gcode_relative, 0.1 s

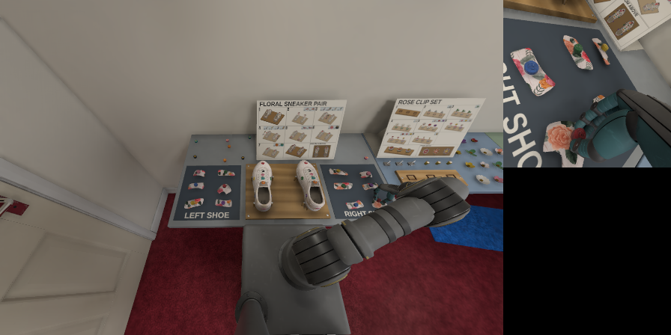R 316 -421 824, -23 -4 -97, 89 40 -22, 10, tips 13 26 105, 20 48 106, 6 48 105. Base. Head 0 56. Camera 10 157 1536, 56 0 -83, 0 -100 0

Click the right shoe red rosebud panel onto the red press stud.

G91 G1 X6.6 Y10.7 Z7.8 A0.0 B0.0 C0.0 S0.0
